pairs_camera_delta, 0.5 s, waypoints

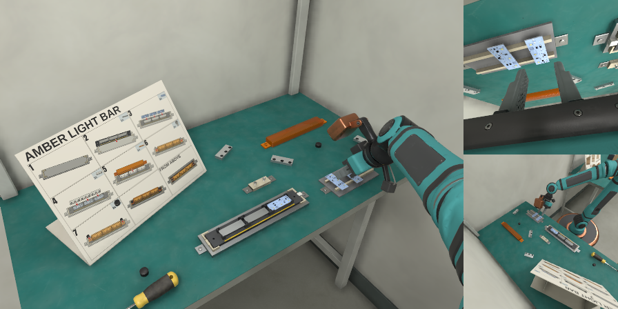R 316 48 992, -28 36 89, -85 34 -40, 38. Camera 732, -1 -78 -63

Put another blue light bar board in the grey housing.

position x=-10 y=+13 z=+35 rotation rx=-0.1 ry=-1.0 rz=-0.9
